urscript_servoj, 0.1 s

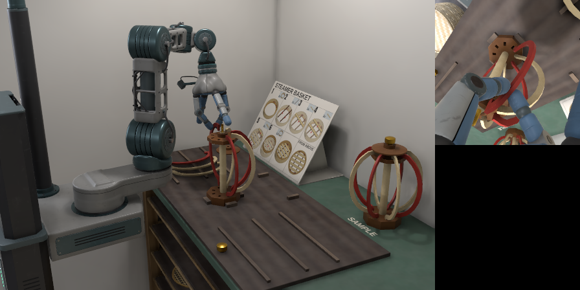R joints 0 -42 -2 107 67 80 -18, 462 65 245, -4 -24 -97, 100 -10 -2, 3, tips 0 -9 158, 115 0 145, 0 13 157, -119 0 143. Torso joints 572. Base. Camera -287 -1317 753, 45 82 -35, 87 -49 -2
servoj([-0.0011, -0.7279, -0.0334, 1.8661, 1.1646, 1.4039, -0.3222])
rq_move(250)
set_thumb([0.000, -0.009, 0.158])
set_index([0.115, 0.000, 0.145])
set_middle([0.000, 0.013, 0.157])
set_ring([-0.119, 0.000, 0.143])
set_torso([0.572])
set_base([0.000, 0.000, 0.0000])

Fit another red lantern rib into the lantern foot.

servoj([-0.0209, -0.7030, 0.0215, 1.8242, 1.2734, 1.4126, -0.4300])
rq_move(255)
set_thumb([0.000, -0.006, 0.156])
set_middle([0.000, 0.010, 0.156])
set_base([0.000, 0.000, -0.0002])
